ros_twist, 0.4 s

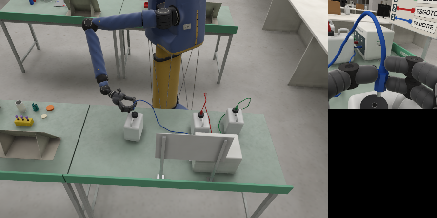R 445 -745 254, 91 39 -13, 40 -91 7, 7, tips 0 -17 157, 15 11 160, -15 15 161. Base. Camera 1556 -1356 1577, -54 43 -73, 58 81 5

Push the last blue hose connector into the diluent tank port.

twist: {linear: {x: 0.005, y: 0.004, z: -0.033}, angular: {x: 0.03, y: -0.01, z: -0.01}}
gripper: {position: 0.000}
thumb: {thumb_x: 0.000, thumb_y: -0.010, thumb_z: 0.008}
index: {index_x: 0.000, index_y: 0.007, index_z: 0.004}
middle: {middle_x: 0.000, middle_y: 0.005, middle_z: 0.003}
cmd_vel: {linear: {x: 0.000, y: 0.000}, angular: {z: 0.000}}
